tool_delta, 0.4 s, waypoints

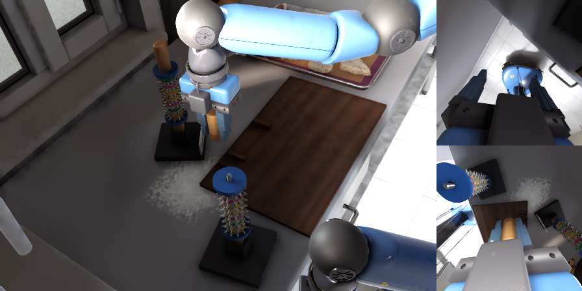R -62 566 589, 0 100 0, -88 0 48, 28. L 104 736 293, 0 100 0, 14 0 99, 94. Base. Camera 818, -7 72 69, 99 10 0

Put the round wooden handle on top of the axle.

R571447468500500479472 L500500500 B500500500
